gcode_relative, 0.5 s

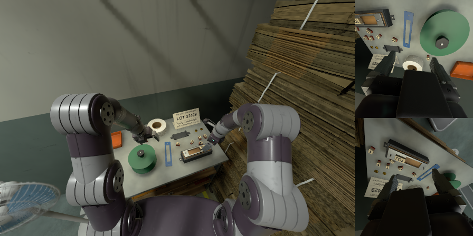R 438 -180 242, 13 24 -96, -85 53 2, 94. L 440 174 259, 23 -18 -96, -10 97 -20, 94. Base. Camera 25 1 855, 72 1 -70, 1 -100 0

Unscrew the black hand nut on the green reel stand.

T1 G91 G1 X0.8 Y-0.2 Z-0.4
T2 G91 G1 X-4.1 Y19.9 Z-17.3 A5.1 B2.2 C-5.6 S83.2
